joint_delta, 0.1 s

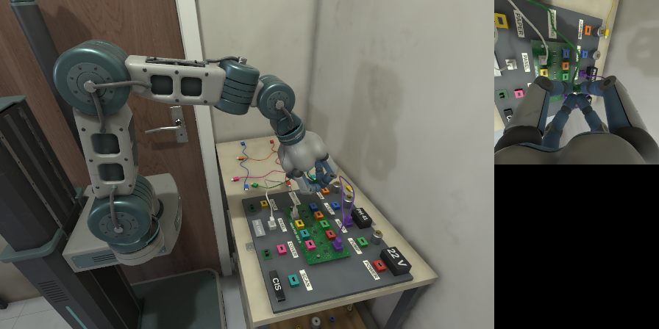R joints 74 -77 2 109 1 42 41, 546 -147 165, 45 0 -89, 68 -64 35, 10, tips 0 -19 156, 20 0 156, 0 10 153, -10 0 153. Torso joints 544. Base. Camera 295 -598 562, 14 82 -56, 98 -20 -5

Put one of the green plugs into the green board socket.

R504509495527492468692490t500509496i483500491m500491495r510500495 B500500500
